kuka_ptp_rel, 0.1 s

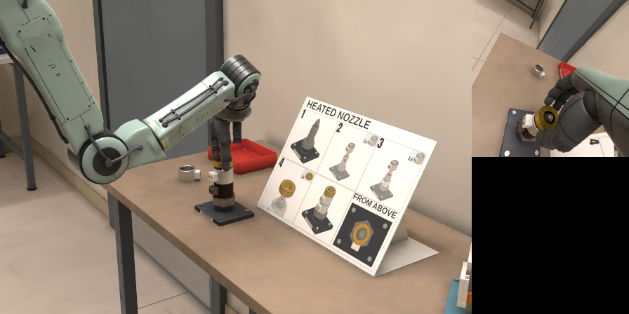R joints 17 15 101 35 -100 -58, 584 -31 994, -1 0 -100, 62 78 0, 49, tips 19 22 149, 31 90 150, 8 90 150, -14 51 68. Torso joints 775. Camera -535 -1095 1561, 69 63 -34, 67 -74 -1

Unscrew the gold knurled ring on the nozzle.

PTP_REL {A1 -1.29, A2 -2.07, A3 2.86, A4 -4.37, A5 3.37, A6 8.06}
GRIP(56.1)
SET_ring({ring_x 0.5, ring_y -0.5, ring_z 1.8})
